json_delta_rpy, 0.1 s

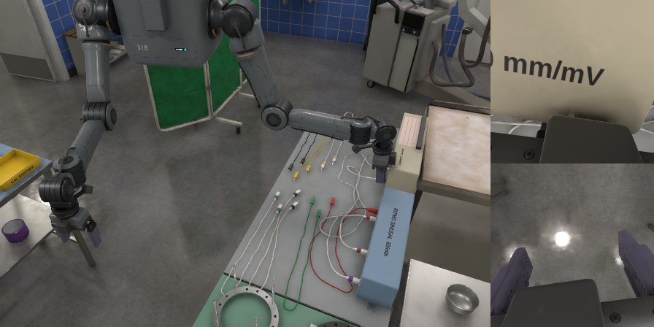R 585 -148 101, 0 0 -100, 0 -100 0, 94. L 108 764 52, 3 14 -99, 97 -23 0, 11. Base. Camera 1196 503 996, -75 -17 -65, -19 98 -3

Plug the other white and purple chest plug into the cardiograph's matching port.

{"left": {"grip": 0.28}}
